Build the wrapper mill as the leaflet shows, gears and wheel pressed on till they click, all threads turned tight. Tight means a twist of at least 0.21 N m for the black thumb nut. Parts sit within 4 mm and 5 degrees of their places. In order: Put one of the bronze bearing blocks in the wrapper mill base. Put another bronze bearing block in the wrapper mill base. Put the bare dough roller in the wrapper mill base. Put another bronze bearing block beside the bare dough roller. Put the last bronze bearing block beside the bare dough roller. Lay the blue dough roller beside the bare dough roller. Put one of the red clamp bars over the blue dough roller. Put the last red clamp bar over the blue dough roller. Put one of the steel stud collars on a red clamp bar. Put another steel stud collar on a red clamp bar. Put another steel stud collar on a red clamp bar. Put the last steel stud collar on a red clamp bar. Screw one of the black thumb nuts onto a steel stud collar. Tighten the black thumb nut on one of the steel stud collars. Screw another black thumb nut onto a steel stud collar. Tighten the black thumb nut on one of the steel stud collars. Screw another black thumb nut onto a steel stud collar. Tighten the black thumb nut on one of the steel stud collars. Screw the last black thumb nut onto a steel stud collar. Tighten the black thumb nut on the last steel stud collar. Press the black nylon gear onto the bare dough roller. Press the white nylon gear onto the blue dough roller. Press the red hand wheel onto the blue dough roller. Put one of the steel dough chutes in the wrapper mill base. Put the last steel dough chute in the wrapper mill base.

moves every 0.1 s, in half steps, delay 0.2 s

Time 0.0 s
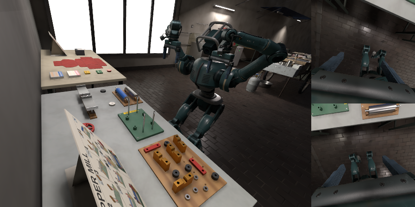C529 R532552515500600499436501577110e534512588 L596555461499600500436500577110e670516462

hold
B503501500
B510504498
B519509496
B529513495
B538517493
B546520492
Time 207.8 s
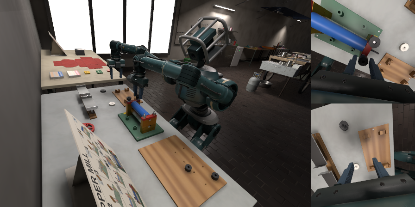C529 R440591504500600500584500555055e477552567 L484598451499600501418499557036e538542399

L500500500502398500487
L500500500500482500500
L500500500500570500500
L500500500500610500500e491524489
L500500500500620500500
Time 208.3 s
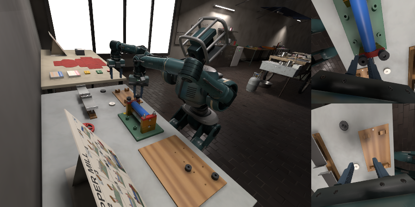C529 R440591504500600500584500555055e477553567 L483598451499600501400499500027e540537401

L500500500500620500495e491524491
L500500500500616502500
L500500500500618502500
L500500500500620500500e494522494
L500500500500618500500
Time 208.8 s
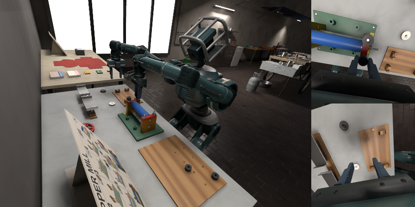C529 R440591504500600500584500555055e477552567 L483598451499600501456499590027e538544399

L500500500500618502500e496518494
L500500500500616502500
L500500500500618500500
L500500500500620500500e496516498
L500500500500618502500
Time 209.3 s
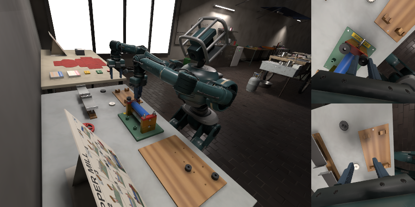C529 R440591504500600500584500555055e477553567 L483598451499600501562500578026e536550397

L500500498500618502500
L500500498500618502500e496512498
L500500498498616502500
L498500498498618502500
L498500498500620502500e498512498
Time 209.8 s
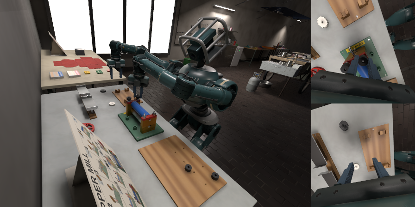C529 R440591504500600500584500555055e477553567 L484598451500600501598501478026e535555397

L498500500500618502500
L498500500500618502500
L498500500500616502500e500508498
L498500500500618502500
L498500500502610502500
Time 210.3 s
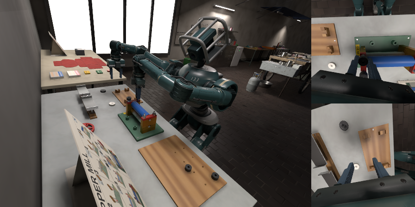C529 R440591504500600500584500555055e477553567 L484598451500600501522501402026e534559397

L498500500502568502500
L498500500500524502500
hold
hold
L498500500500450500510e504490498
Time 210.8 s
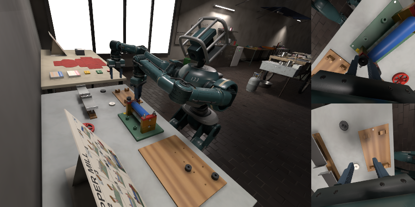C529 R440591504500600500584500555055e477553567 L484598451500600501459500409026e533561397

L498500500500400500500
L500500500500380500500
L500500500502380500500e504486498
L500500500502382500500
L500500500500380500500
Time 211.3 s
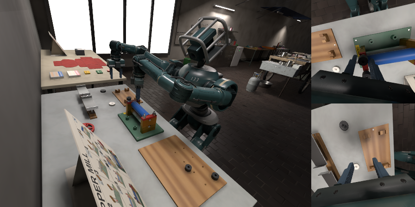C529 R440591504500600500584500555055e477553567 L483599451499600501528501404036e534559397

L500500502500382498500e504484502
L500500500500384498500
L500500500500384500500
L500500500500382500500e504484502
L500500500500382498500
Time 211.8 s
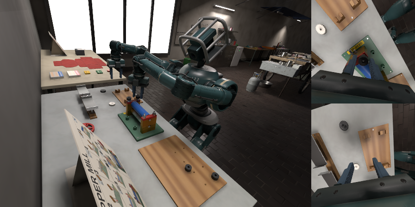C529 R440591504500600500584500555055e477553567 L483598451499600501599501484036e535555397

L500500500502382498500
L500500500502382500500e504482502
L502500500500382500500
L500500500500382500500e506478504
L500500500500382498500
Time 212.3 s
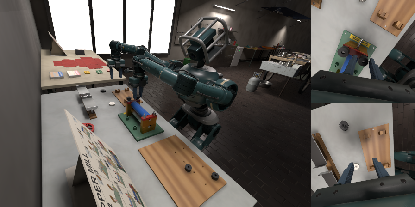C529 R440591504500600500584500555055e477553567 L483598451499600501557500582036e536551397

L500498500500380498500
L500500500502382500500e508478503
L500500500500382500500
L500500500500382500500e509476507
L500500500500382500500
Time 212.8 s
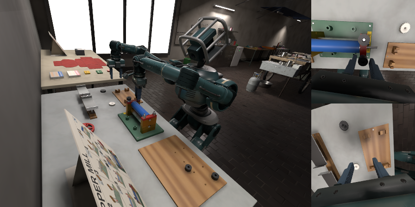C529 R440591504500600500584500555055e477553567 L483598451499600501451499587036e538545398

L500500498502382498500e509474509
L500500500502382500500
L500500500500390500500
L502500500500434500500
L500500500500476500500
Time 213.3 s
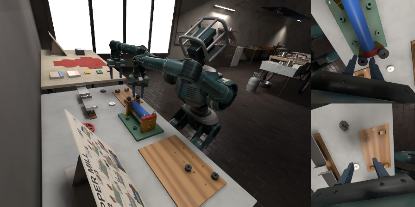C529 R440591504500600500584500555055e477552567 L483598451499600501400499494036e540538401

hold
hold
L500500500500546500464e498506498
L500500500500592500500
L500500500500608500500
